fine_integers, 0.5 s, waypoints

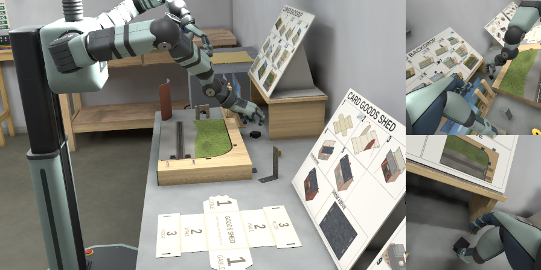R 638 -87 59, 28 37 -88, 88 -46 9, 44, tips 12 11 104, 20 67 106, 5 68 106, -9 34 55. L 462 140 267, -13 -28 -95, -91 42 0, 81, tips 13 10 103, 18 -89 104, 3 -89 105, -11 -90 102. Base. Camera 413 -1608 590, 3 94 -35, 100 -5 -5
63819,-8736,5914,-24539,-15277,-6695,4371,1221,1105,10447,1973,6722,10553,542,6751,10550,-853,3376,5498,46171,14007,26734,15471,-24159,2475,8060,1261,1028,10332,1774,-8899,10427,334,-8948,10526,-1056,-9014,10208,0,0,0

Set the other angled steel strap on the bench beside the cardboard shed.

64012,-8553,4615,-26695,-13837,-5457,4397,1230,1149,10444,1969,6720,10548,537,6724,10545,-851,3352,5484,46204,14118,26710,15469,-24155,2483,8060,1259,1026,10333,1774,-8897,10428,334,-8946,10526,-1057,-9014,10208,-17,11,0
